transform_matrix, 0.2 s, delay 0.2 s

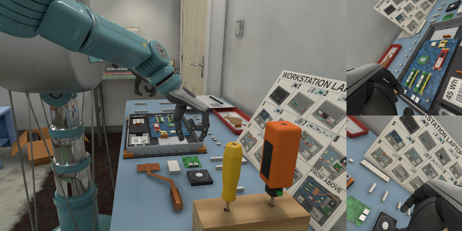R 406 -356 111, -2 -2 -100, 98 -21 -2, 21, tips 15 21 124, 16 72 125, 6 43 74. L 316 131 109, -1 0 -100, -90 44 1, 17, tips 17 -24 106, 17 -69 108, 6 -43 75. Base. Camera 261 -908 348, 16 94 -30, 99 -17 0
right matrix: 0.212 0.977 -0.023 0.406 0.977 -0.213 -0.020 -0.356 -0.025 -0.018 -1.000 0.111; gripper: 0.021; thumb: 0.015 0.021 0.124; index: 0.016 0.072 0.125; middle: 0.006 0.043 0.074
left matrix: -0.435 -0.900 -0.007 0.316 -0.900 0.435 0.003 0.131 0.000 0.008 -1.000 0.109; gripper: 0.017; thumb: 0.017 -0.024 0.106; index: 0.017 -0.069 0.108; middle: 0.006 -0.043 0.075
base: 0.000 0.000 0.000

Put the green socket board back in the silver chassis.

right matrix: 0.019 1.000 -0.006 0.425 1.000 -0.019 0.000 -0.312 0.000 -0.006 -1.000 0.052; gripper: 0.022; index: 0.015 0.072 0.125; middle: 0.006 0.043 0.075
left matrix: -0.435 -0.900 -0.007 0.316 -0.900 0.435 0.003 0.131 0.001 0.008 -1.000 0.109; index: 0.017 -0.070 0.107
